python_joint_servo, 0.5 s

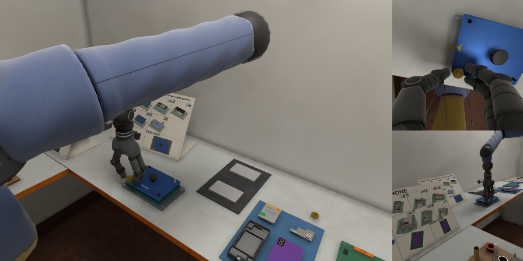R joints 100 26 -119 123 -65 -6 -84, 578 -73 61, 0 0 -100, -5 -100 0, 32, tips 0 -28 176, 15 26 178, -15 27 178. Torso joints 731. Base. Camera -61 -608 695, 82 34 -47, 40 -91 4
arm.servo_j([1.748, 0.454, -2.082, 2.148, -1.127, -0.098, -1.458])
arm.gripper.move(0.032)
arm.move_thumb(0.000, -0.028, 0.176)
arm.move_index(0.015, 0.026, 0.178)
arm.move_middle(-0.015, 0.027, 0.178)
torso.move(0.731)
base.move(0.000, 0.000, 0.000)

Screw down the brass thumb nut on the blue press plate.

arm.servo_j([1.748, 0.455, -2.082, 2.148, -1.126, -0.099, -1.455])
arm.gripper.move(0.019)
arm.move_thumb(0.000, -0.020, 0.176)
arm.move_index(0.015, 0.020, 0.178)
arm.move_middle(-0.015, 0.019, 0.178)
